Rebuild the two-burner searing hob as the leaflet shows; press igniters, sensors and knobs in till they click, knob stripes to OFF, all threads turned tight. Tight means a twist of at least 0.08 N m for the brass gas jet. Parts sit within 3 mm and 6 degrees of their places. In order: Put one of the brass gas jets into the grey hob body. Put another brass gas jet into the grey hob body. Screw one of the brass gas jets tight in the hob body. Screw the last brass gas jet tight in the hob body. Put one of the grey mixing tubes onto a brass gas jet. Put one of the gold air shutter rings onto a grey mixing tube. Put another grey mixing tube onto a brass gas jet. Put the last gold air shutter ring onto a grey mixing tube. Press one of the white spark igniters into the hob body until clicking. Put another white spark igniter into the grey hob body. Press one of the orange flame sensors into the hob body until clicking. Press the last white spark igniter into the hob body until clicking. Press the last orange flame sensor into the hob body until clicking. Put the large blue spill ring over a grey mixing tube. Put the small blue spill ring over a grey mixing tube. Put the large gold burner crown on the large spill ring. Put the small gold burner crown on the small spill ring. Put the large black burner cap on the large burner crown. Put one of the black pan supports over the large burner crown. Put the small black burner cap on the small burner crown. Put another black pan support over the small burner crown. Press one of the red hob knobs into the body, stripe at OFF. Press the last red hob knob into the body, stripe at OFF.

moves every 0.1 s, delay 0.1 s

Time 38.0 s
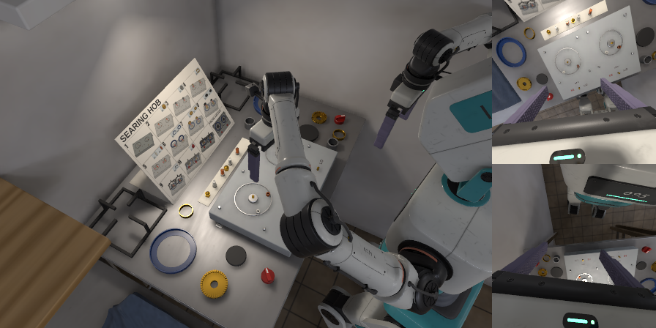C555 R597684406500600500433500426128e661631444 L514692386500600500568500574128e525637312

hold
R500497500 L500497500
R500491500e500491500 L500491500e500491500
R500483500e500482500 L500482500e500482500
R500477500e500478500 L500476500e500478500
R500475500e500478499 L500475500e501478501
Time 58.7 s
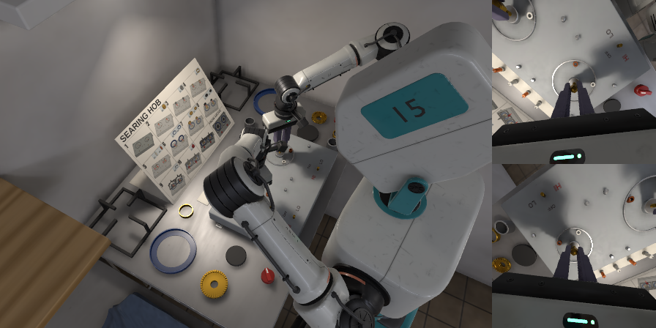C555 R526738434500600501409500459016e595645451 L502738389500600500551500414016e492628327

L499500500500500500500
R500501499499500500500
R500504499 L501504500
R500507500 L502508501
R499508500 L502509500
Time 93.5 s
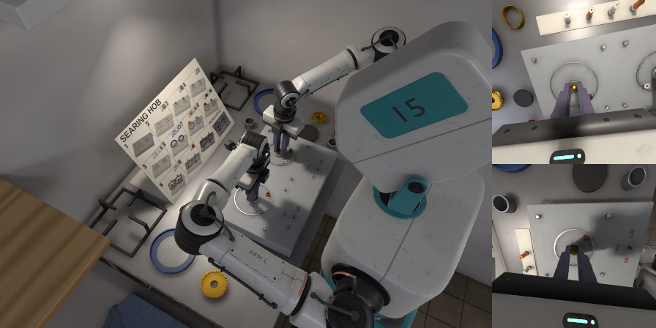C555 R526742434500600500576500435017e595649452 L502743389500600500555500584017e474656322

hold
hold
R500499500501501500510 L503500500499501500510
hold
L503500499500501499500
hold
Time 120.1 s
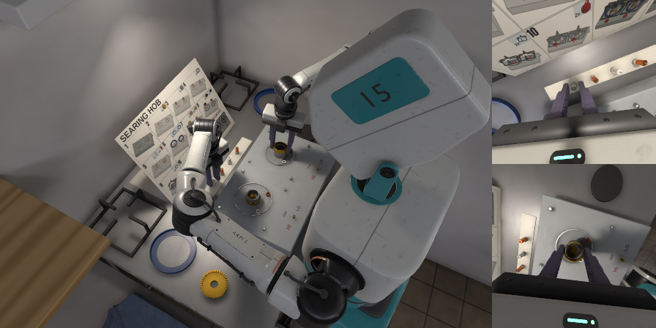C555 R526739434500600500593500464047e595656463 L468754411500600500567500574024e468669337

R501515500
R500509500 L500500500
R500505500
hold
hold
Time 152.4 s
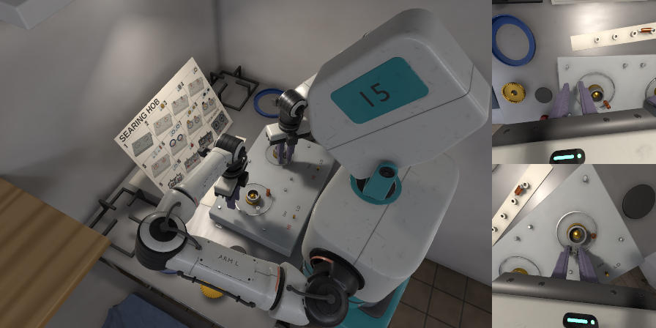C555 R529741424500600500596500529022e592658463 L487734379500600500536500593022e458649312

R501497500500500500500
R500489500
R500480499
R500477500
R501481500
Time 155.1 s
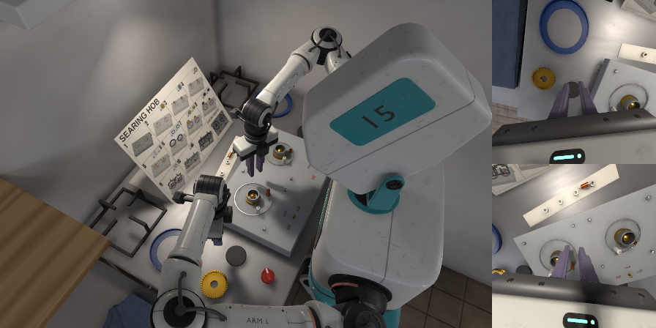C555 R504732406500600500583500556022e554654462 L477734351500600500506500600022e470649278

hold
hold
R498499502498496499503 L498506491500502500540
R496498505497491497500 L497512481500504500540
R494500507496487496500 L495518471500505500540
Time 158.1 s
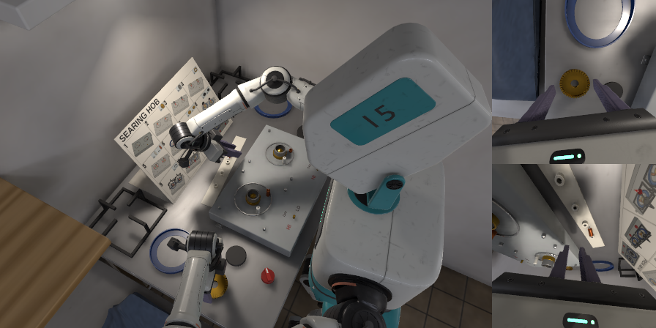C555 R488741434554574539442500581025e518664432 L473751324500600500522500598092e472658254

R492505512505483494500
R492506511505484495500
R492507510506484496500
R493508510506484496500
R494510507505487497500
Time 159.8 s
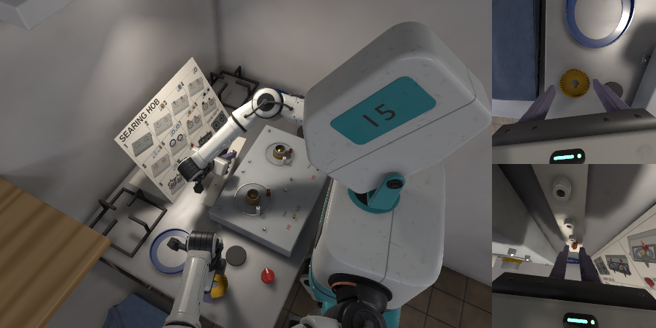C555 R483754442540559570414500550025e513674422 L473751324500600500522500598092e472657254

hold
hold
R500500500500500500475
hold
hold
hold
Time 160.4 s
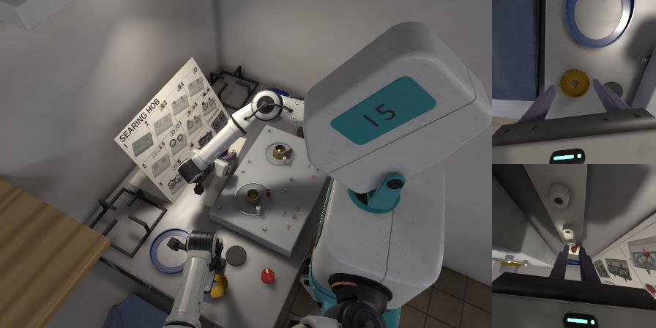C555 R483756443540559570414500550025e513675422 L473751324500600500522500598092e472657254

hold
hold
R500498500 L498500500500499500460
R500489500 L486499503500497500460
R500479500 L473499507500495500460
R503476500497500502500 L460498511500494500500
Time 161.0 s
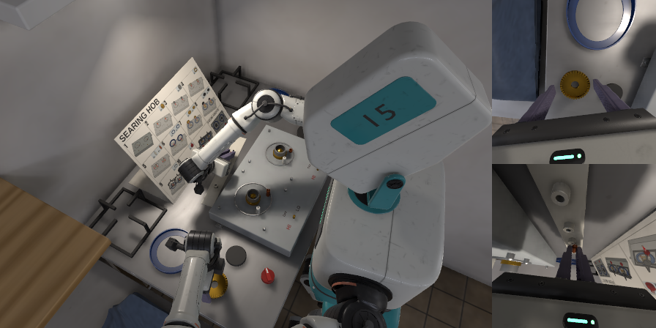C555 R483754442540559570413500550011e513673422 L470751324500600500520500598092e472658254

R508479500494500503500 L451498512501494501460
R512484500490500505500 L449497513501494501460
R514488499486500508500 L451498513500494501470
R516490499484501509500 L462504510500495501500
R518492499483501508500 L475508507500496501500
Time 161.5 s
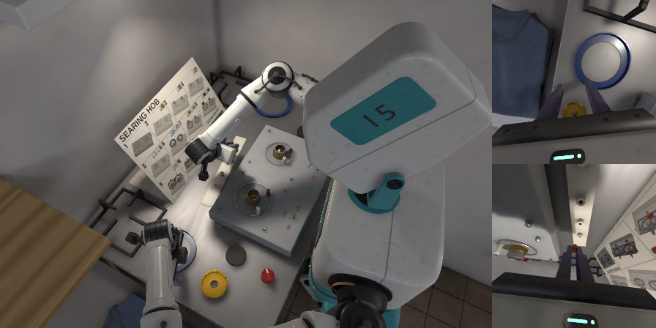C555 R488743442532575559413499549011e526658441 L443750332501600500507500600042e468662265

R519493498483500508500 L487507503500497501500
R519493498484500509500
R519493498484500509500
R519494498484500508500
R519494498484500508500
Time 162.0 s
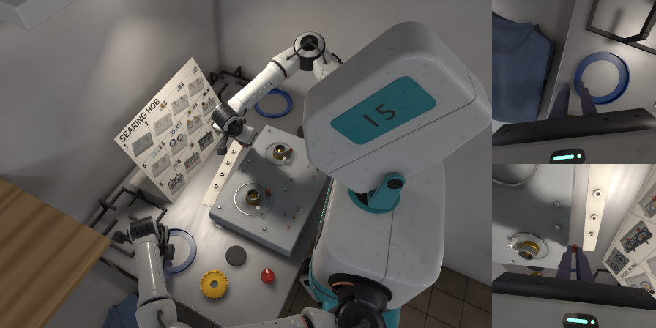C555 R497739441519592535413499549011e545654457 L439752333500600500504500600022e468663267

R519494498484500508500
R519493498484500508500
R519493498484500508500
R518493498484500509500
R518493497484500509500
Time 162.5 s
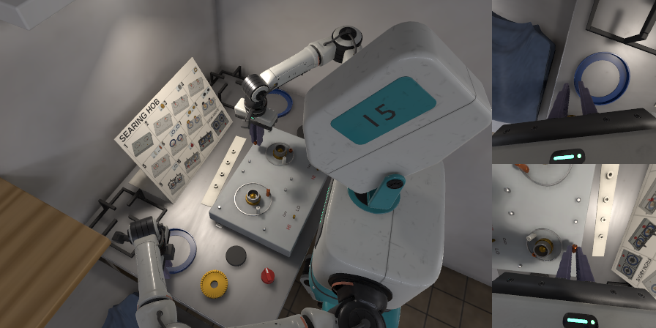C555 R507736440503600506413499549011e573658468 L439752333500600500504500600022e468663267

R518491497484499509500
R519491498484499508500
R519492498484500508500
R520492498483500508500
R520492498483499508500
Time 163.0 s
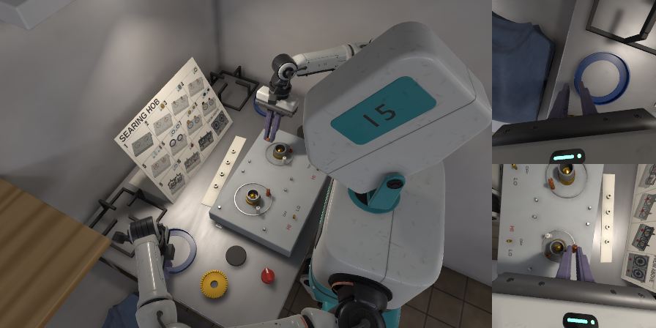C555 R518731439486596476413499549011e602668468 L439752333500600500504500600022e468663267

R520493498484499508500e536518486
R520494498484500508500e534520485 Le500497501
R520496499484500508500
R520500499484499508500
R519504498484499508500
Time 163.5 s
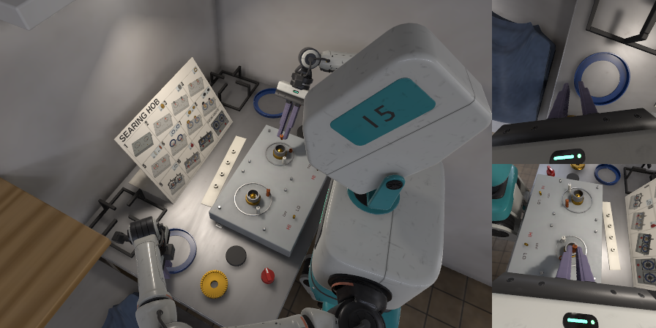C555 R529727438471581448412500548011e622678460 L439752333500600500504500600022e468662267

R515509498485500508500
R512514499486500507500
R507520500492500504500e504506496
R503523500e500504499
R501515500
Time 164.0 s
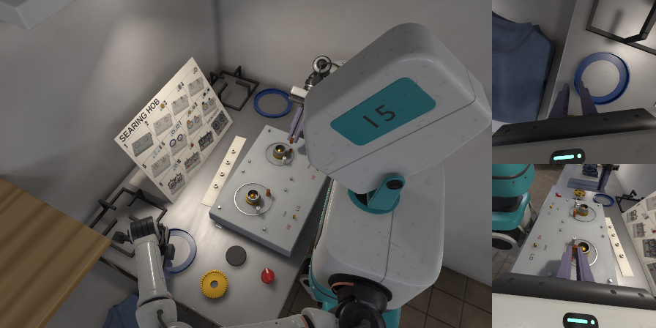C555 R536735437462560430412500548011e630683454 L439752333500600500504500600022e468662267

hold
R501501500
hold
L500501500
R500503500 L500507501
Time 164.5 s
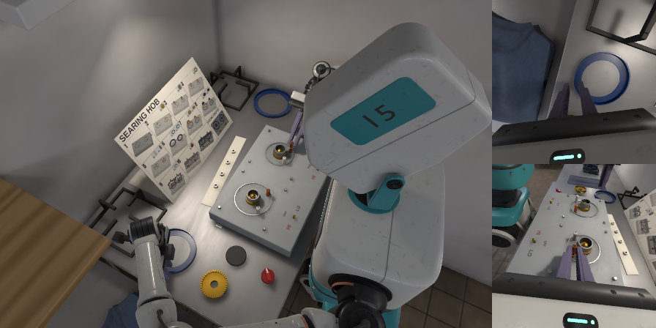C555 R537738437462561430412500548011e630683454 L439752333500600500504500600022e468662267

R500507500499499500500 L501514501
R500510500 L501515501
R500511500 L500511501
R501507500 L500505500
L500502500
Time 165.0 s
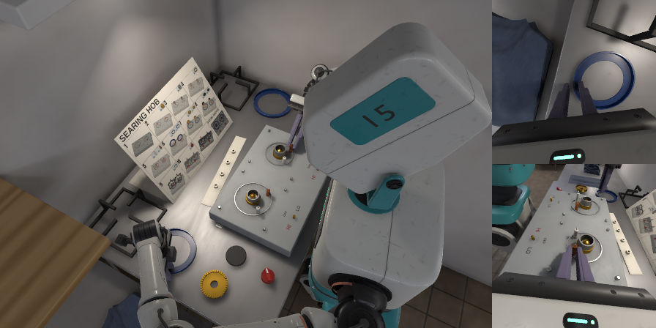C555 R537741437463560429412501547011e628682455 L439758333500600500504500600022e468665268

hold
hold
R500501500500500500511 L500500500500501500477
hold
L500500500500500500500
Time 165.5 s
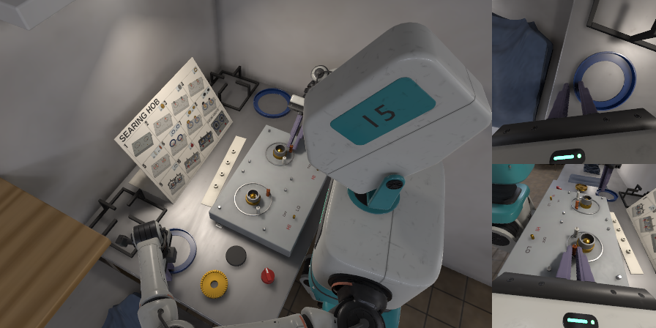C555 R537742437462560430412500547011e629682455 L439758333500600500505500600022e467665269

hold
hold
hold
R500497500
R500487500
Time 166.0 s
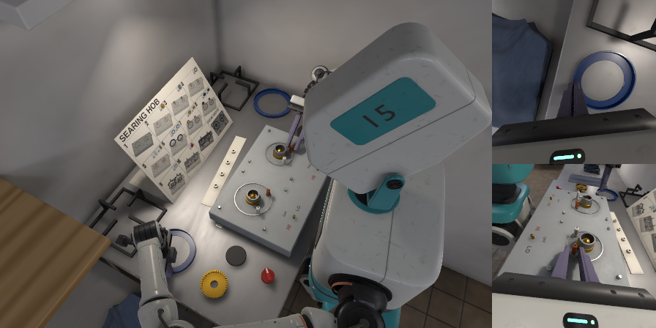C555 R537742437463560430412500547022e629682455 L439758333500600500505500600002e467665268

R500477500
R500477501502502499500
R500482501505504498500
R499489502508506495500
R499494503510509493500
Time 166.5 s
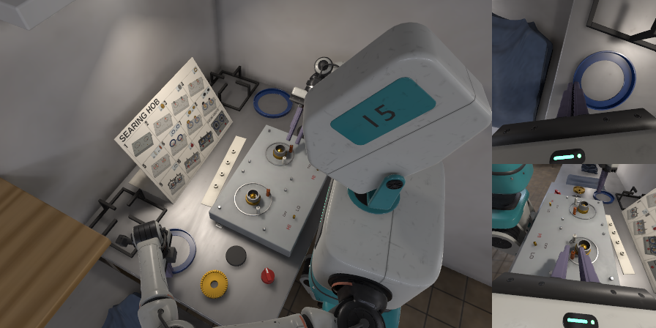C555 R537733438461564433413500550022e632682453 L439758333500600500505500600002e467665268

R500496503511510492500
R501497503512510492500
R499498502512510491500
R498499501511511490500
R498500499510511490500
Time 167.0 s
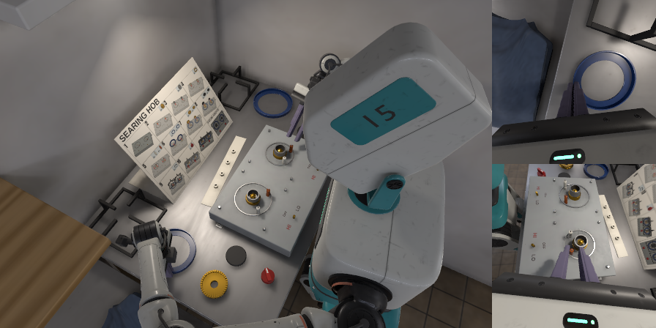C555 R537731439462582456424500565022e635680451 L439758333500600500505500600002e467665269

R499502498510510490500
R499504498510510489500
R499504498509510489500
R500504498508510488500
R500504498508511488500
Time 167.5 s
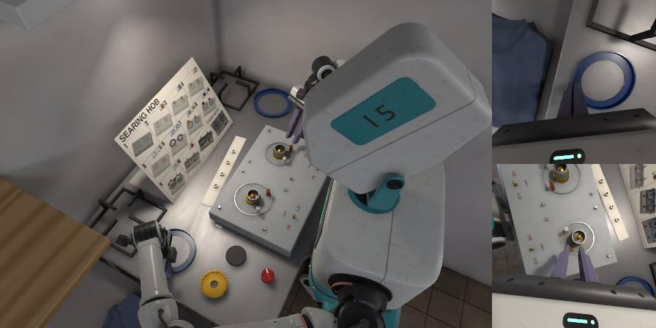C555 R536732438474594479438500578022e628675456 L439758333500600500505500600002e467665268

R500504498508511488500
R501503498508510488500
R501504498507510488500
R501504498506509489500
R501503499503505493500
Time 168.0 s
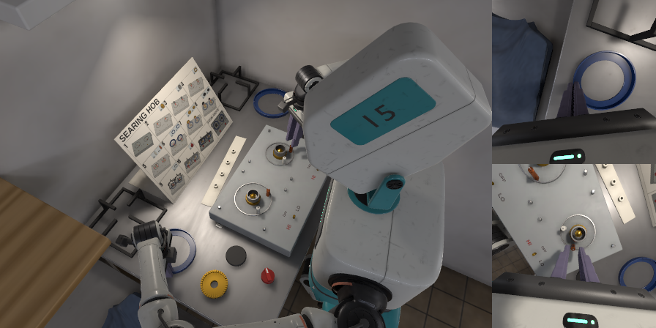C555 R536734437494600497455500589022e611670465 L439758333500600500505500600002e467665268

hold
hold
hold
R500510500
R500519500
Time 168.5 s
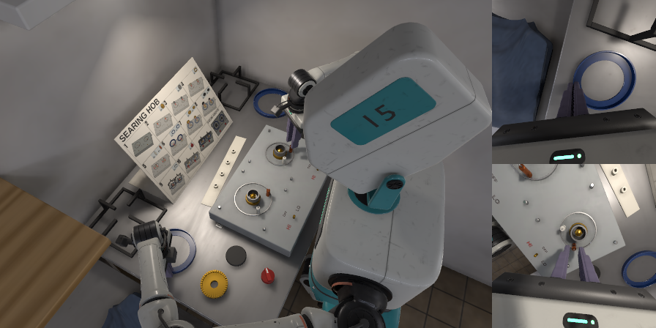C555 R536734437500600500459500591022e605670467 L439758333500600500505500600002e467665268

R500518500
R500512500
R500506500
R500502500
hold
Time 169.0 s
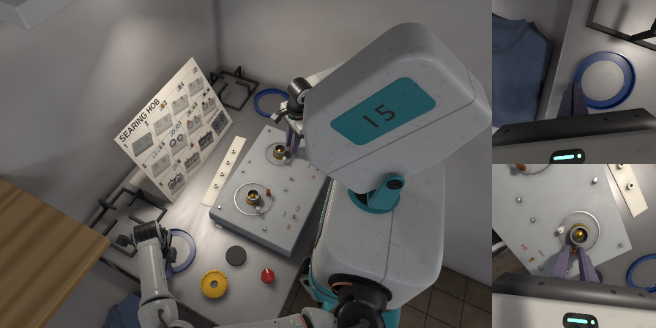C555 R536742437500600500458500591022e606670467 L439758333500600500505500600002e467665268

R500500500500501500478
hold
hold
hold
hold
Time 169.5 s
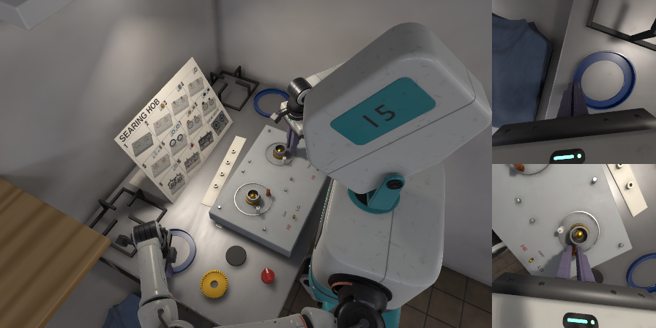C555 R536742437500600500459500591011e606670467 L439758333500600500505500600002e467665268

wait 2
R500502500
R500505500
R500507500
R500509500
L500500501
R500508500
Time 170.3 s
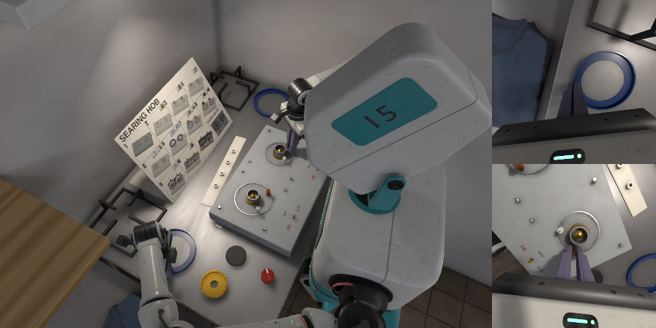C555 R536742437500600500459500591011e605670467 L439758333500600500505500600002e467665269

hold
hold
R500502500
R501498500
hold
hold
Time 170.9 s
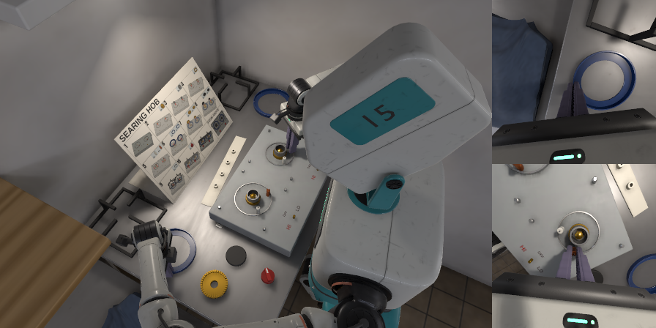C555 R536743437500600500459500591011e606671467 L439758333500600500505500600002e467665268

R500497500
hold
R500497500500500500511
hold
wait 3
R501500500
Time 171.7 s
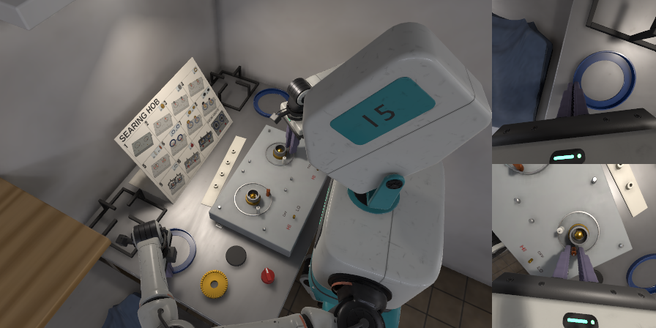C555 R536742437500600500459500591022e606670467 L439758333500600500505500600002e467665269

R501499500
R500488500
R500476500
R500475504
R500480510
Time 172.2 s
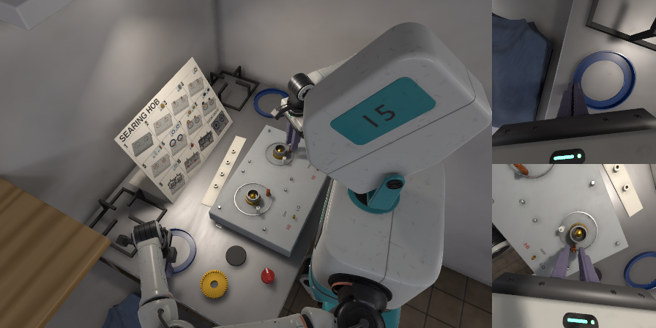C555 R536737437499600500459500591022e606670467 L439758333500600500505500600002e467665268

R499489519500499499500
R499498528
R498507537500498500500
R498513543
R498517548501499500500
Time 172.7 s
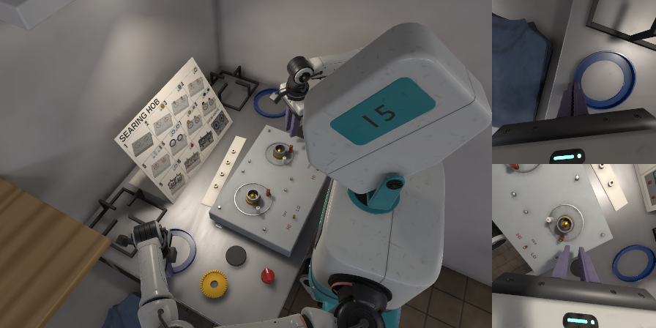C555 R536732449500600499458501591022e609670466 L439758333500600500505500600002e467665268

R498518551501499500500
R497519552
R497520552501499501500
R497520550501498501500
R497520545
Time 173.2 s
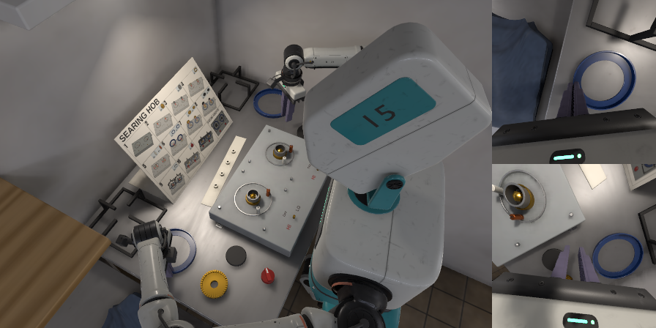C555 R535742477500600499456501590022e609670466 L439758333500600500505500600002e467665268

R498521533501499500500
R499521519
R499513508
R499504502
hold
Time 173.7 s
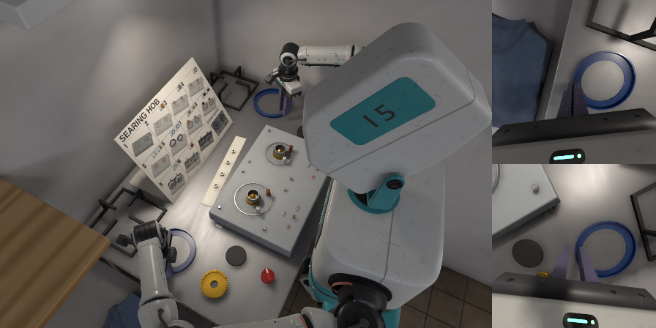C555 R534752492500600499454501589022e604671468 L439758333500600500505500600002e467665268

hold
hold
hold
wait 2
R500505501
R501511503500499500500
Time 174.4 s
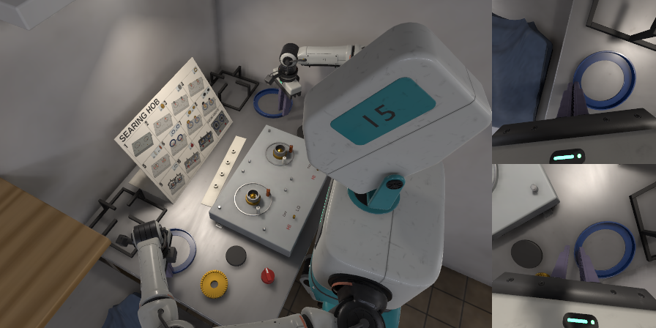C555 R534752492500600500454500589022e604671467 L439758333500600500505500600002e467665268

R501512502
R500509501
R500508500
R500508500
hold
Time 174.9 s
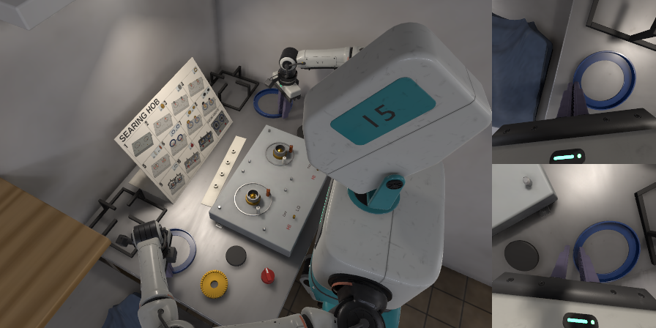C555 R534757493500600500453500588022e603672468 L439758333500600500505500600002e467665268

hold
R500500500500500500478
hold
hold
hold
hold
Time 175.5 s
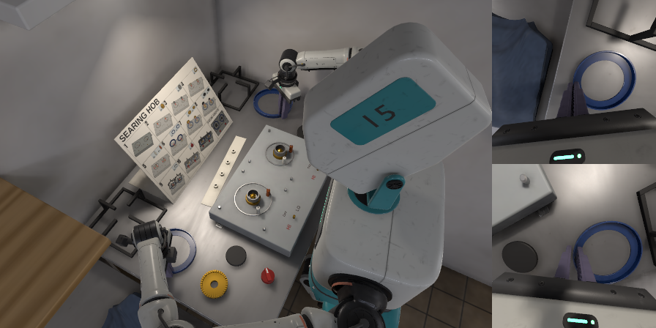C555 R534759493500600500453500589004e602672468 L439758333500600500505500600002e467665269

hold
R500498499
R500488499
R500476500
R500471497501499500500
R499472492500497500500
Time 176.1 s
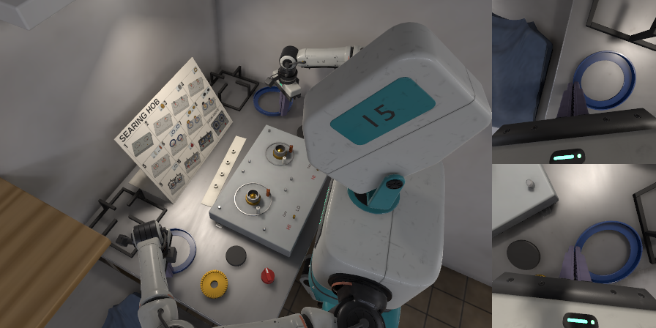C555 R534754492500600500453500588004e604671468 L439758333500600500505500600002e467665269

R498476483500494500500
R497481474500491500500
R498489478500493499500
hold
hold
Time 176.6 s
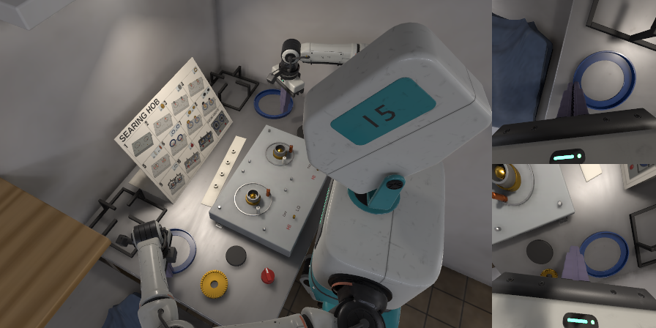C555 R533742483500600501444499583000e607670467 L439758333500600500505500600002e467665269

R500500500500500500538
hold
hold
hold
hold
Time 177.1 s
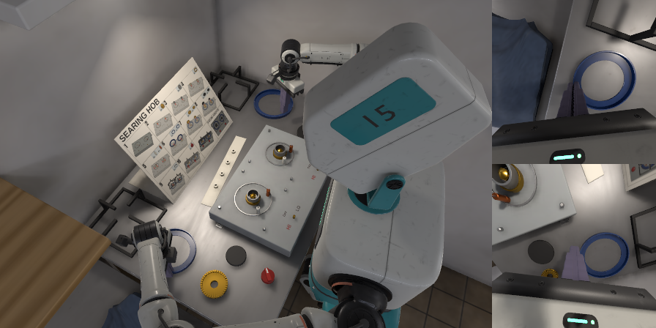C555 R533742483500600501444499583000e607670467 L439758333500600500505500600002e467665269

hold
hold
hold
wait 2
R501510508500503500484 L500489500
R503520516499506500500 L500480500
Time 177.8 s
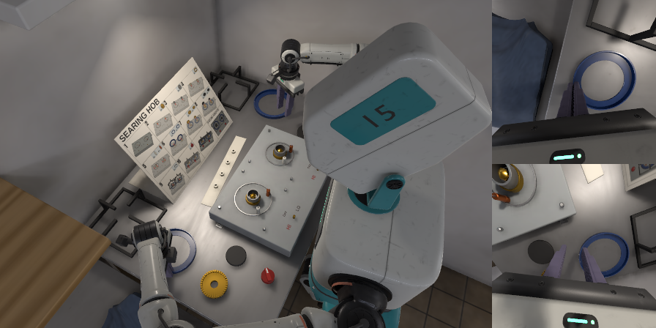C555 R533742483500600501444499583038e606670467 L439758333500600500505500600002e467665269

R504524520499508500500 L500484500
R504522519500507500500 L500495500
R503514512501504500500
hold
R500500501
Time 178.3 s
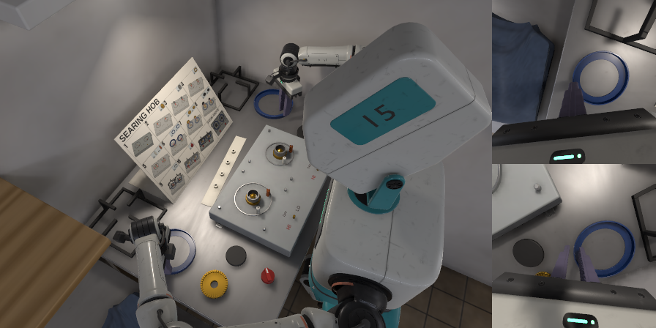C555 R534752491500600500454500589022e604671467 L439753333500600500505500600000e468663268

hold
L500500500500500500538
hold
hold
hold
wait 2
